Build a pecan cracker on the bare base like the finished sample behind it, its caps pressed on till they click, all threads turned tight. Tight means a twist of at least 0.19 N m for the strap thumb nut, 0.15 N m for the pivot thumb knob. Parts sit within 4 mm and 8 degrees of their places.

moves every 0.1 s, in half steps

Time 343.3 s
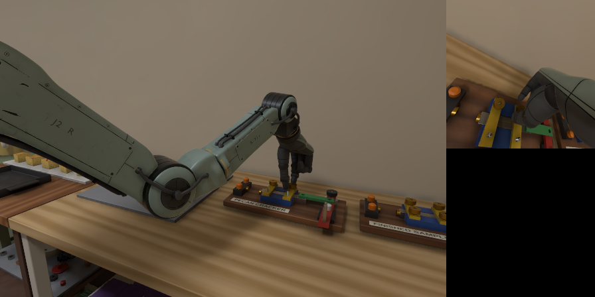C515 R549577443500600500567500574017t518530649i520580650m508553589r487549580e471551367

R485500464t504505499
R528500447t501501500
R557500463
R551502493
R513500539
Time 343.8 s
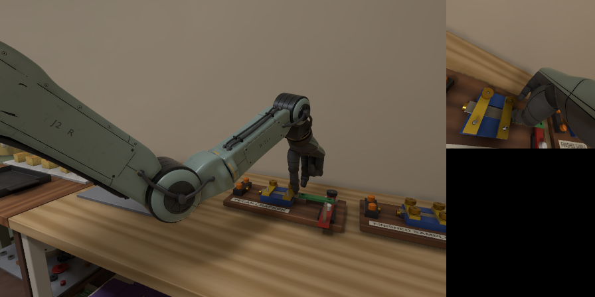C515 R557577435500600500567500574016t520532649i520580650m508553589r487549580e474551364

R472498553
R443498537
R448500506t506506499
R485500464
R525500447t500501500
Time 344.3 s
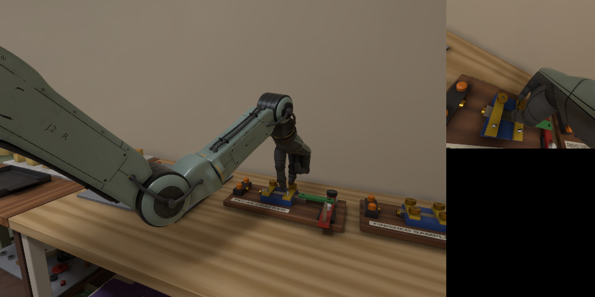C515 R549577438501600500567499574016t520533648i520583651m508553589r487549580e469554365

R557500463
R552502494
R514500538
R472500553
R442498539
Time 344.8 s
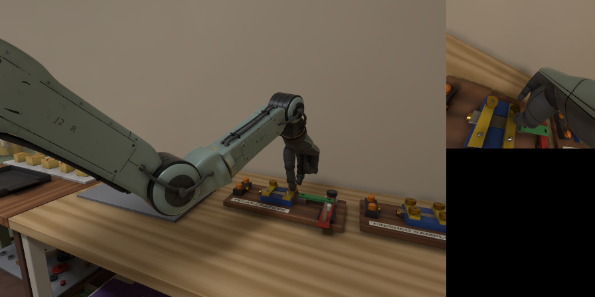C515 R553577441500600499568501574021t514526649i520580650m508553589r487549580e473549366

R446498505t507505499
R486500462t504505499
R526502445t501501500
R557500463
R552502494t499499500
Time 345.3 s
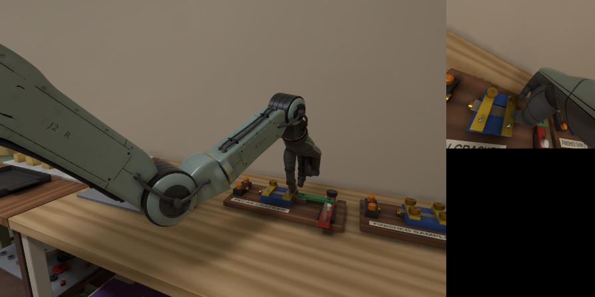C515 R556577435500600500568500574016t520532649i520581650m508553589r487549580e472552363

R513500539t499500500
R472500553
R443498537
R446498505t508504500
R482498464t506505500
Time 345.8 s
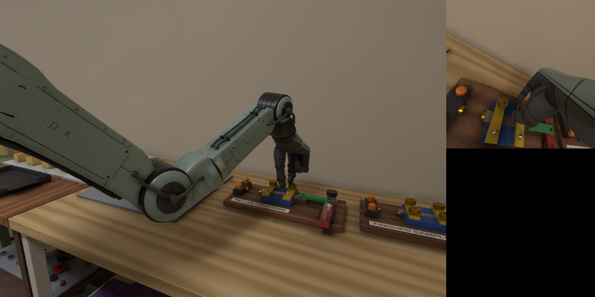C515 R548577442500600500567500574016t519531649i520580650m508553589r487549580e470552366

R524502448t501501500
R557502463
R555502491
R514500538
R472498553
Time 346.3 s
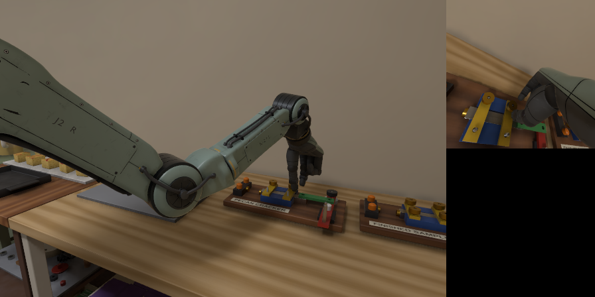C515 R556577439500600500568501574018t516529649i520580650m508553589r487549580e474549365

R442498539
R446498505
R486500462t504504499
R528500447501500501500t501501500
R557502463
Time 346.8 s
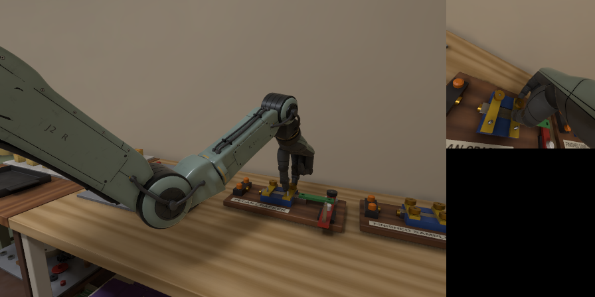C515 R552577436500600500567499574017t520532649i520584651m508553589r487549580e470554364

R554502492
R513498539
R472498553
R442498536
R446500505t506506499
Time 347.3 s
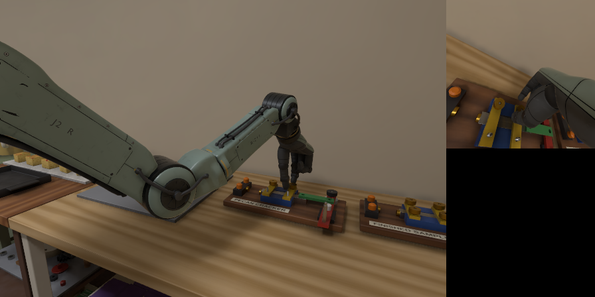C515 R549577442500600500567500574017t519530649i520580650m508553589r487549580e471551367

R485500464
R526500448
R557502463t500499500
R554502492
R514498538
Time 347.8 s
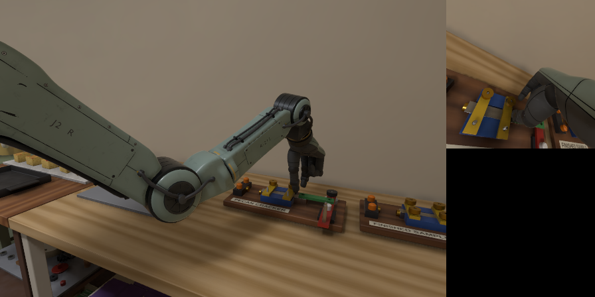C515 R557577436499600500567500574016t520532648i520580650m508553589r487549580e474551363

R476498549
R453498527
R462500503t505505500
R498500485t504505500
R515500481t501502500
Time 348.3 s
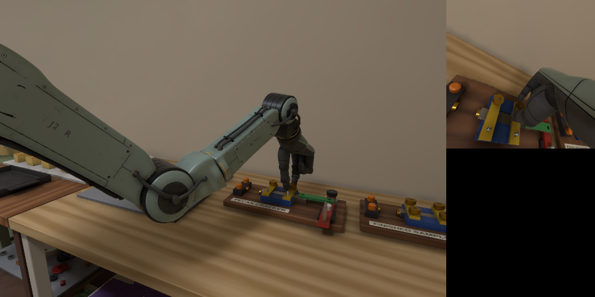C515 R552577439500600500567500574015t520532649i520580650m508553589r487549580e471552365

R511500491
hold
hold
hold
R501492499t499496500i499503500
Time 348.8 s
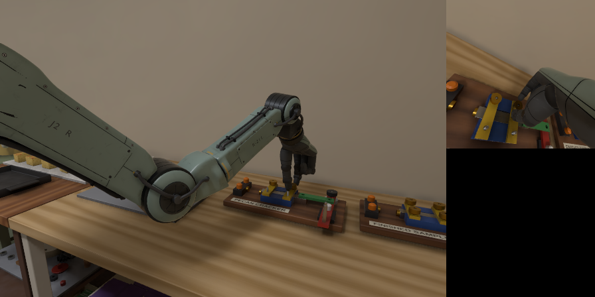C515 R552577439500600500567500574015t520533649i520580650m508553589r487549580e472552365

R501486499i499504500
R499478499
R494474500
R482480502
R463490501
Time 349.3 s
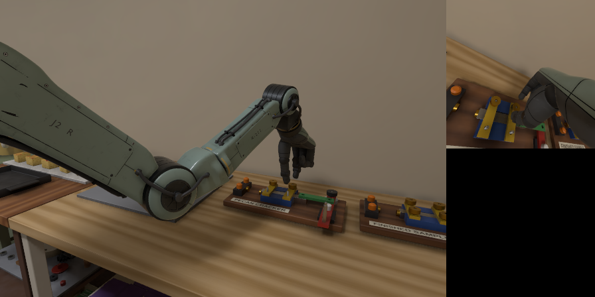C515 R550571439500600501567500574021t519529649i520584650m508553589r487549580e472551366

R436496501
R414498502
R398500504
R394500505
R393500504
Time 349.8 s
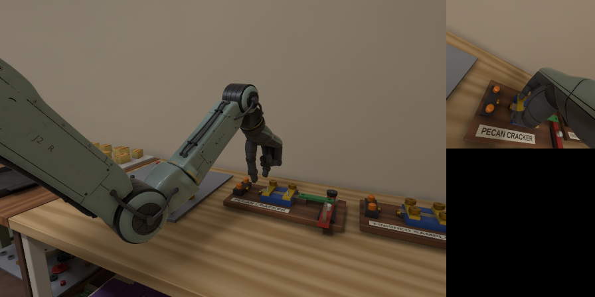C515 R525571440501600501568499574021t519529649i520584650m508553589r487549580e458561364

R394502502
R393502504
R393500504
R393500504
R393502504
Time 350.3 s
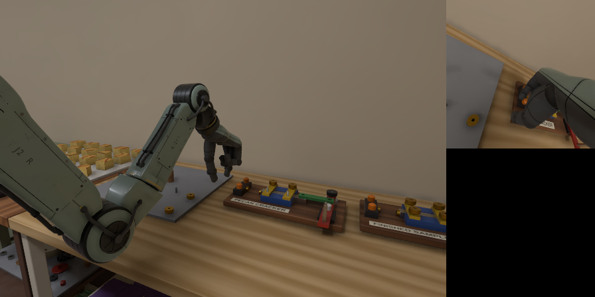C515 R495571441501600501568499574021t519529649i520584650m508553589r487549580e442570362

R397506502
R405512502
R429522502
R453530503
R476536502
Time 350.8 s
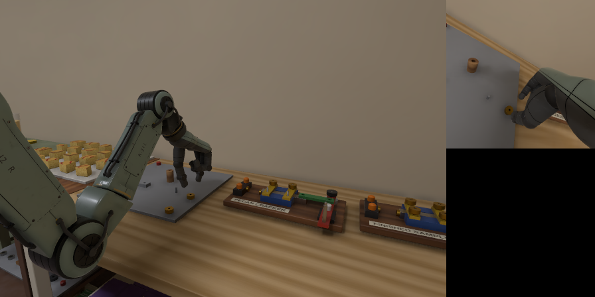C515 R475576441500600500567499574021t519529649i520584650m508553589r487549580e431575357

R493536499
R499530499
R500518500
R500510500
hold
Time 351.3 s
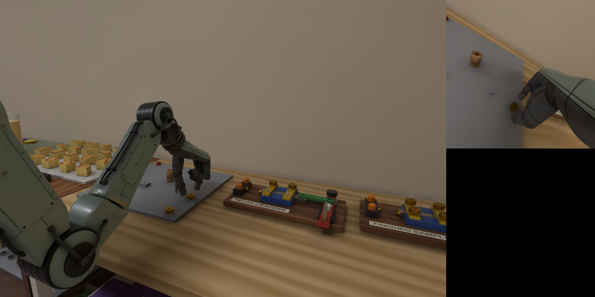C515 R475582441500600500567500574021t519529649i520584650m508553589r487549580e428576353

hold
hold
R501504501
R501512501
R500516500
R499516499
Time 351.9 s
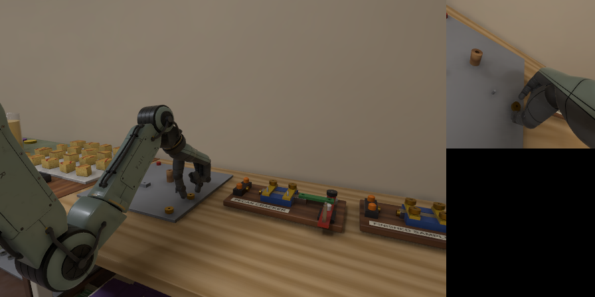C515 R475584441500600500567500574021t519529649i520584650m508553589r487549580e428577352

R500514500
R500510500
hold
R500502500
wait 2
Rt500503500i500498500
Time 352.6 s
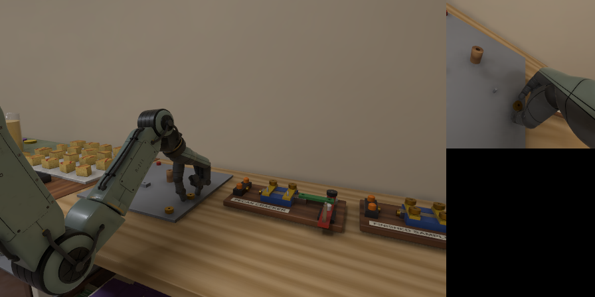C515 R475587441500600500567500574021t519529649i520584650m508553589r487549580e427577351

Rt500506500i501494500
hold
Rt500505500i501494500
Rt500504500i500495500
Rt500504500i500495500
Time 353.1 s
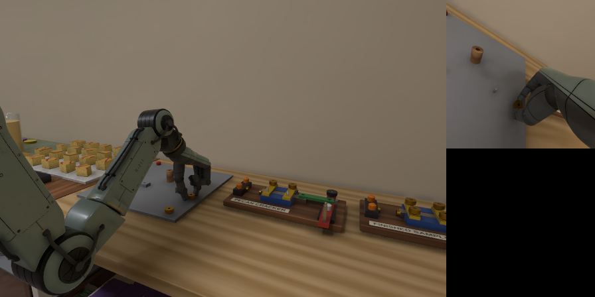C515 R475587441500600500567500574011t519535649i521577650m508553589r487549580e427577351

Rt500502499i500496499
Rt501508497i502491497m500500497r500500497
Rt501514495i502486495m500499496r500500496
Rt501515496m500500496
Rt501515496i502486496m500500496r500500497
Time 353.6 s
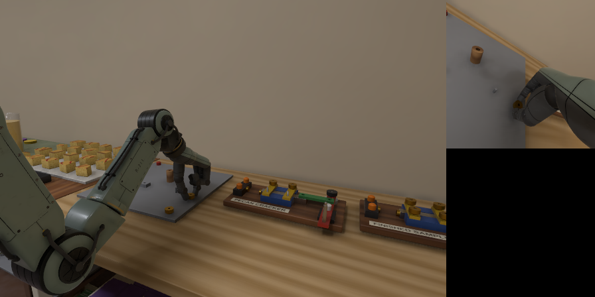C515 R475587441500600500567500574008t520537648i521574650m508553585r487549576e427577351

Rm500500496r500500497
Rm500500496r500500497
Rm500500496r500501497
Rm500500496r500501497
R500498500
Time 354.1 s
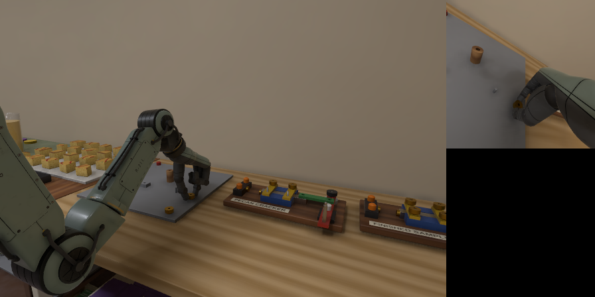C515 R475587441500600500567500574008t520537648i521575650m509553579r487550571e427577351

R500488500m500501497r500501497
R503476500
R517460497500494500500
R534446493500488500500r500501499
R556442490500482500500
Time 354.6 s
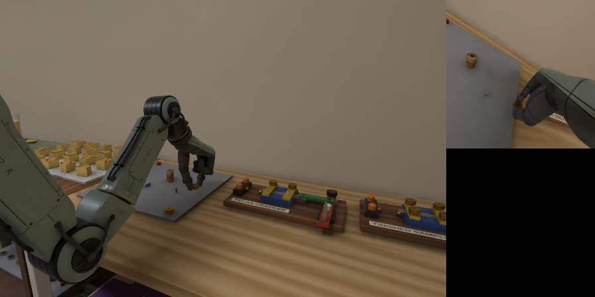C515 R480577440500600500563500578008t520537648i521575650m509554576r487551568e431575355

R577448485499476501500
R591462481499472501500
R598476480500470500500
R598488480501470499500
R598496480501470499500
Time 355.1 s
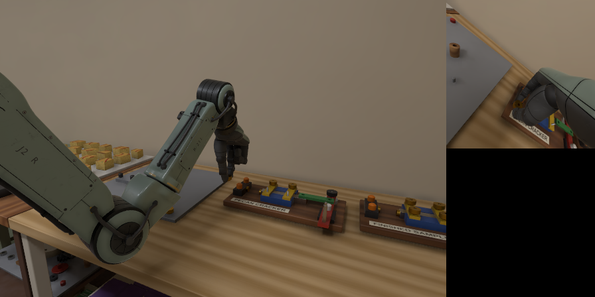C515 R506569435500600500539500592008t520537648i521575650m509554576r487551568e450568359

R600500478500468500500
R601500479500468500500
R601500479501470499500
R600500481501470499500
R594498481500470500500
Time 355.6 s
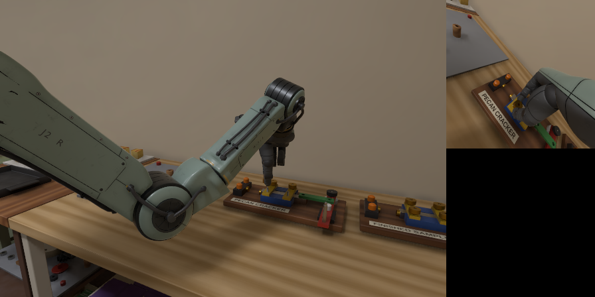C515 R534569429499600500509500600008t520537648i521575650m509554576r487551568e471556358

R583498482500474500500
R562500487501482499500
R538502492501488499500
R517506497500494497500
R504510498
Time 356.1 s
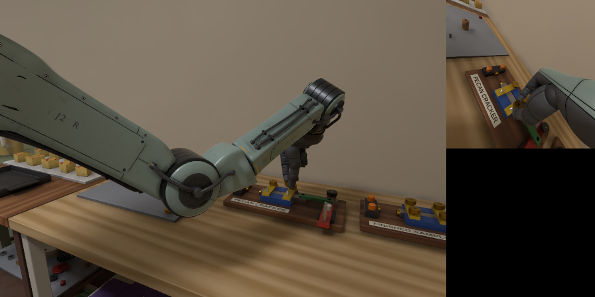C515 R546570426500600500495500600008t520537648i521575650m509554576r487551568e483545358

R500510500
R499508501
hold
hold
hold
R499504499
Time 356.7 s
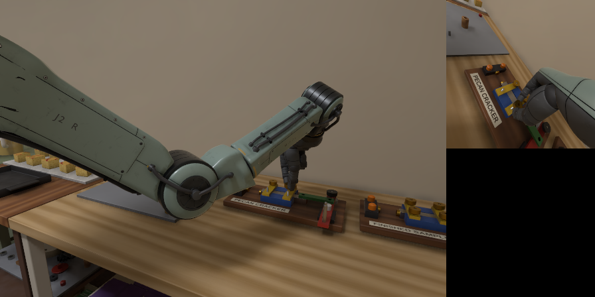C515 R546572426500600500496500600008t520537648i521575650m509554576r487551568e482546358

R497510500
R499514501t500513496
R499516501
R500512500
R500508500
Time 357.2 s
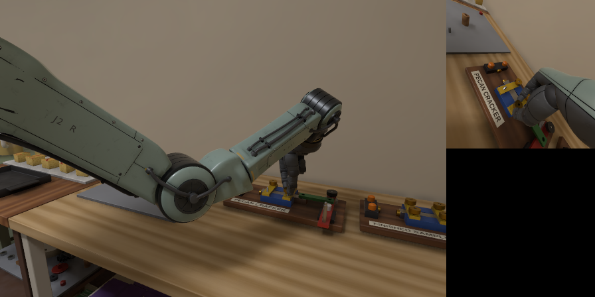C515 R546575426500600500496500600008t520537648i521575650m509554576r487551568e481547358

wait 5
Rt500507498i501493498
Rt501500500i500499500
Rt500499500i500501500
R500500500
Rt499500500i500501500
Rt500499500i500501500
Rt500498500i500502500
hold
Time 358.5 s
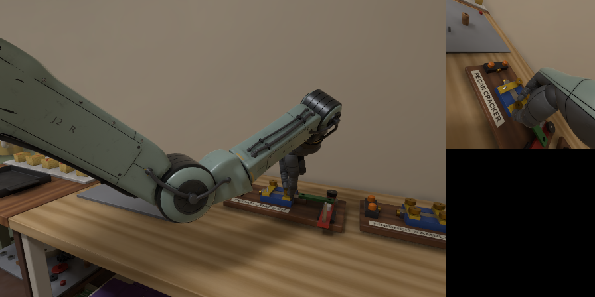C515 R546576426500600500496500600014t520533648i521577650m509554576r487551568e481547358

Ri499503500m500500502r500499503
Rm500499507r500499506
Rm500499505r500499506
Rm500497506r500499506
Rm499498505r500499505
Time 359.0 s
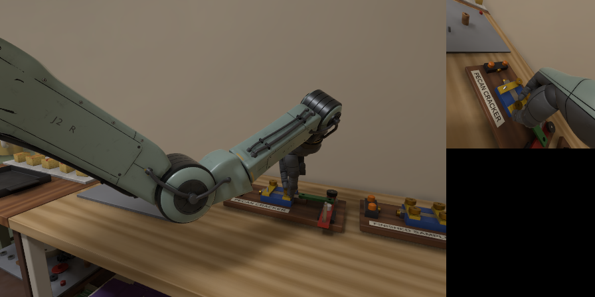C515 R546576426500600500496500600014t519532648i520580650m509551584r487549576e481547358

Rr500499504
Rm500500503r500499503
R484500499m500501502
R459502497m500501502
R471504490
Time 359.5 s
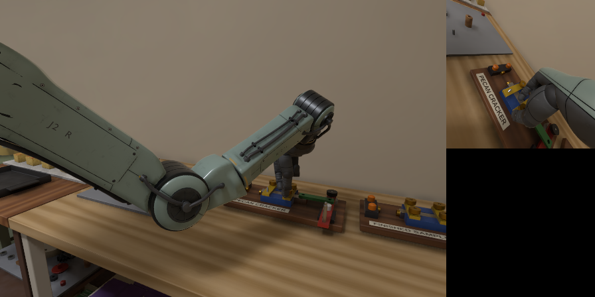C515 R541576426500600500496500600014t520532648i520580650m508551588r487548580e478551357

R518502475m500501502
R553502484
R566502515m500501501
R541502533
R482498540
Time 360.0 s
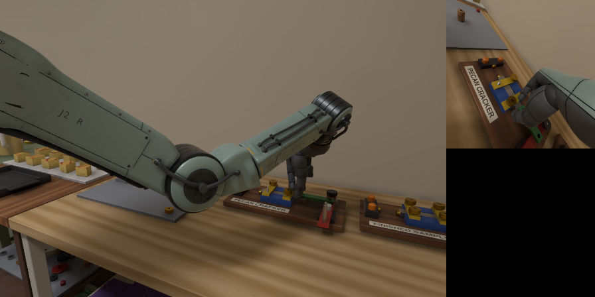C515 R550577428499600500495500600014t520532648i520578650m508552589r487548580e485543358

R443498520
R433500487i500502500
R459500467i500501500
R517500461t503504500
R556502481t501501500
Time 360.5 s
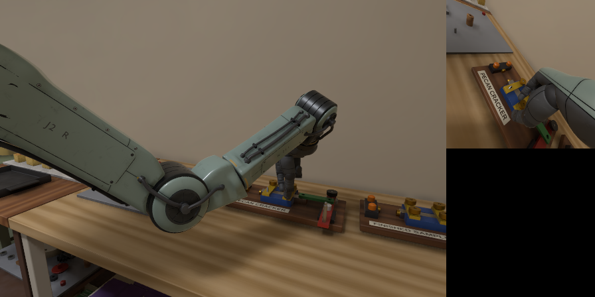C515 R544576423500600500495500600017t520532648i521583650m508552589r487548580e479551356

R566502515
R538500533
R482498540
R441500522
R432500488
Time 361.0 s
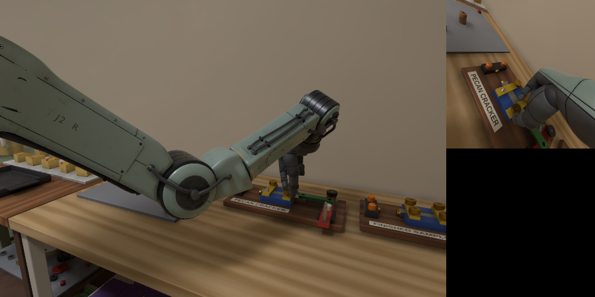C515 R546576429500600500496500600020t515527649i520580650m508552589r487548580e481546359

R459500467
R517500461t503504500
R554502480t500501500
R564502513
R538502533
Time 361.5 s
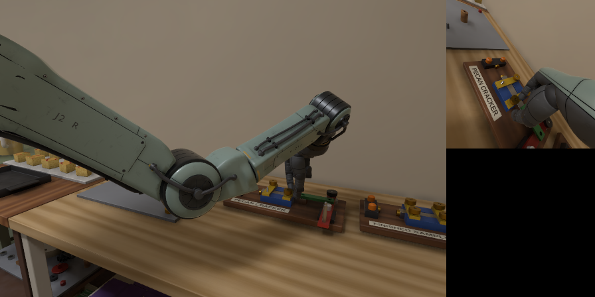C515 R551577426500600500495500600016t520532649i520581650m508552589r487548580e483545357

R482498540
R441498522
R432500488
R461500469t506506500
R517500461
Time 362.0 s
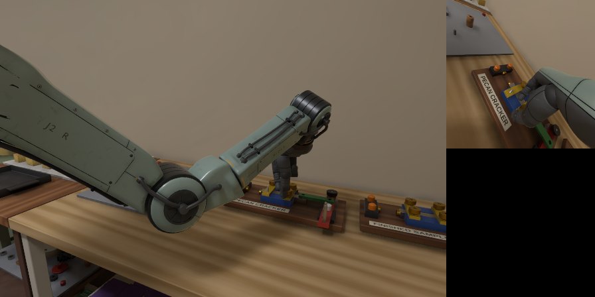C515 R541576425501600500496500600015t520532649i520580650m508552589r487548580e477551357

R554502480t501501500
R564502513
R538500533t499499500
R482498540
R441500522
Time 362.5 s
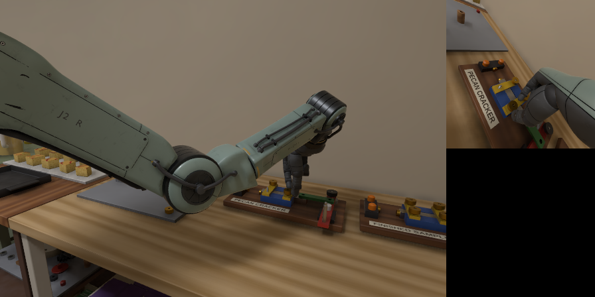C515 R547576429500600500496500600018t516529649i520579650m508552589r487548580e483544359

R432500488
R461500469t506506499
R517500461
R556502478t501501500
R566502515
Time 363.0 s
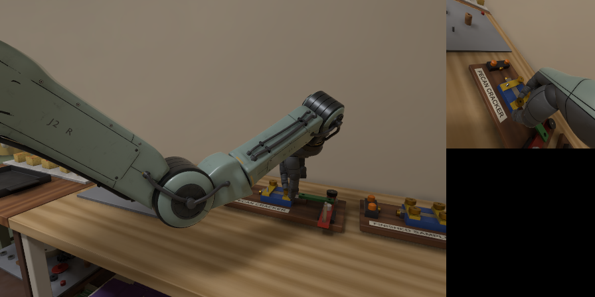C515 R548577424500600500495500600017t520532648i520584651m508552589r487548580e481549356

R538500533
R480498539
R441500522
R433500490
R461500469
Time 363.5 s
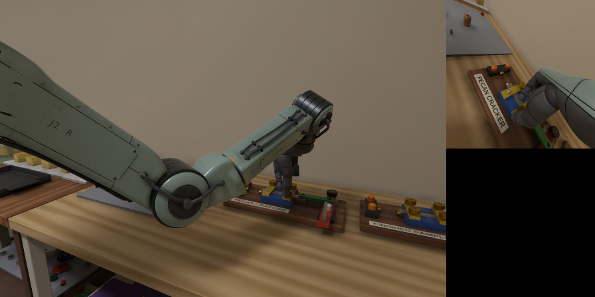C515 R541577427501600500495500600017t519530649i520580650m508552589r487548580e478550358

R517500461t503504499
R554502480t501501500
R564502513t499500500
R538500533t499500500
R482498540
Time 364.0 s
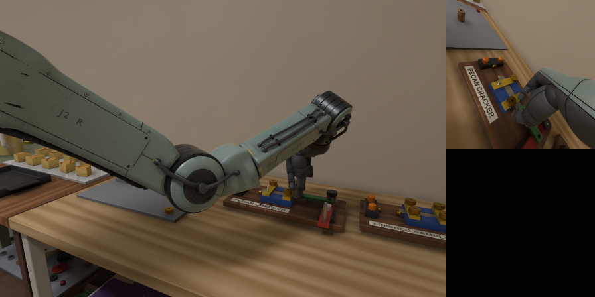C515 R551577427499600500495500600016t519532649i520581650m508552589r487548580e484543358

R443498520
R433500487
R461502469t506505500
R516500463
R554500480
